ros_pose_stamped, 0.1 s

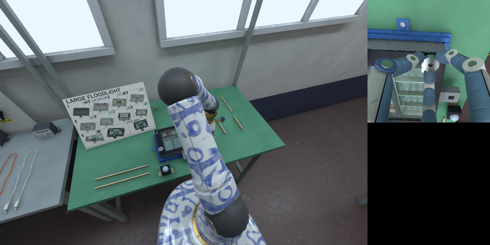R 453 -128 886, 2 -1 -100, -89 46 -2, 21, tips 0 -15 147, 17 10 147, -16 10 147. Base. Camera 13 129 1606, 61 -19 -77, -29 -96 0
pose: {position: {x: 0.4535, y: -0.1278, z: 0.8858}, orientation: {x: -0.520, y: 0.854, z: -0.010, w: 0.004}}
gripper: {position: 0.0205}
thumb: {thumb_x: 0.0000, thumb_y: -0.0154, thumb_z: 0.1469}
index: {index_x: 0.0170, index_y: 0.0101, index_z: 0.1469}
middle: {middle_x: -0.0165, middle_y: 0.0105, middle_z: 0.1471}
base: {forward: 0.0000, left: 0.0000, turn_left: 0.000}

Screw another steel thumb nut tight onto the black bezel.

pose: {position: {x: 0.4536, y: -0.1276, z: 0.8856}, orientation: {x: -0.523, y: 0.852, z: -0.010, w: 0.004}}
gripper: {position: 0.0056}
thumb: {thumb_x: -0.0010, thumb_y: -0.0073, thumb_z: 0.1427}
index: {index_x: 0.0066, index_y: 0.0048, index_z: 0.1428}
middle: {middle_x: -0.0059, middle_y: -0.0003, middle_z: 0.1409}
base: {forward: 0.0001, left: -0.0001, turn_left: 0.000}
